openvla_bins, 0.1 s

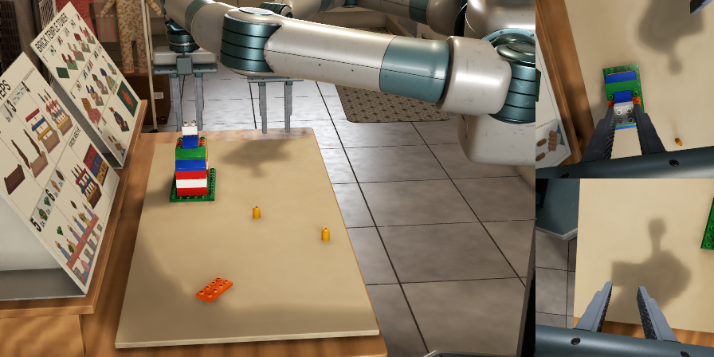R 20 -123 1814, 2 91 41, -100 4 -3, 43. L -167 -117 1622, 2 91 41, 100 -3 2, 30. Base. Camera 711, -2 -91 -41

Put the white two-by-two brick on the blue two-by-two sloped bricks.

128 128 128 128 128 128 86 129 128 128 128 128 128 31 128 128 128
